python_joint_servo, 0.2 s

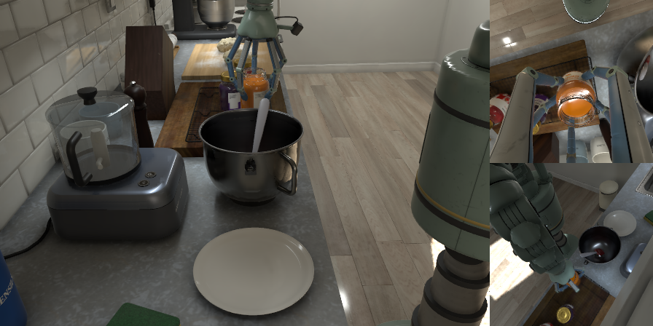R joints -27 15 8 20 -15 17 -43, 528 161 153, 7 2 -100, 40 91 4, 63, tips 0 -33 190, 41 -13 191, 26 36 191, -21 29 191, -28 -9 191. Torso joints 304. Camera -150 862 507, 62 -60 -50, -71 -71 -2
arm.servo_j([-0.463, 0.264, 0.144, 0.348, -0.262, 0.292, -0.744])
arm.gripper.move(0.063)
arm.move_thumb(0.000, -0.033, 0.190)
arm.move_index(0.041, -0.013, 0.191)
arm.move_middle(0.026, 0.036, 0.191)
arm.move_ring(-0.021, 0.029, 0.191)
arm.move_little(-0.028, -0.009, 0.191)
torso.move(0.304)

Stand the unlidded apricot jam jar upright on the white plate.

arm.servo_j([-0.464, 0.260, 0.145, 0.345, -0.260, 0.301, -0.748])
arm.gripper.move(0.048)
arm.move_thumb(0.000, 0.014, 0.169)
arm.move_index(-0.023, 0.007, 0.160)
arm.move_middle(-0.015, -0.020, 0.159)
arm.move_ring(0.017, -0.023, 0.157)
arm.move_little(0.030, 0.010, 0.157)
